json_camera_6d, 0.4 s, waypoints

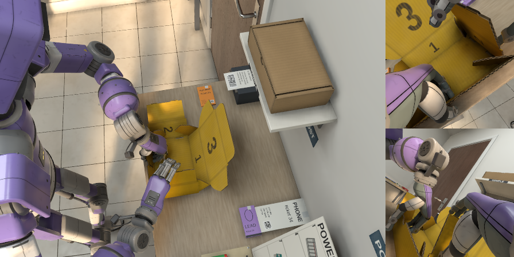R -83 149 1189, 33 -26 91, 26 -90 -35, 93, tips 14 -9 123, 21 100 126, 4 99 126, -13 100 122. L -143 103 1308, -30 50 81, -94 -3 -33, 17, tips 16 -31 123, 20 -61 123, 4 -64 123, -13 -63 122. Base. Camera 1214, -2 -48 -88
{"right": {"position": [-0.083, 0.149, 1.189], "rotation": [-0.908, -0.354, 0.223, 0.262, -0.897, -0.355], "gripper": 0.093, "thumb": [0.014, -0.009, 0.123], "index": [0.021, 0.100, 0.126], "middle": [0.004, 0.099, 0.126], "ring": [-0.013, 0.100, 0.122]}, "left": {"position": [-0.143, 0.103, 1.308], "rotation": [0.135, 0.866, -0.481, -0.945, -0.034, -0.326], "gripper": 0.017, "thumb": [0.016, -0.031, 0.123], "index": [0.020, -0.061, 0.123], "middle": [0.004, -0.064, 0.123], "ring": [-0.013, -0.063, 0.122]}, "base": [0.000, 0.000, 0.000]}

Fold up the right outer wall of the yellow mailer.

{"right": {"position": [-0.083, 0.146, 1.190], "rotation": [-0.908, -0.357, 0.217, 0.262, -0.891, -0.372], "gripper": 0.096, "thumb": [0.015, -0.034, 0.109], "index": [0.021, 0.127, 0.109], "middle": [0.004, 0.125, 0.112], "ring": [-0.013, 0.125, 0.109]}, "left": {"position": [-0.147, 0.107, 1.315], "rotation": [0.132, 0.868, -0.479, -0.938, -0.047, -0.345], "gripper": 0.012, "thumb": [0.016, -0.036, 0.122], "index": [0.021, -0.062, 0.124], "middle": [0.004, -0.064, 0.124], "ring": [-0.013, -0.064, 0.122]}, "base": [0.000, 0.000, 0.000]}
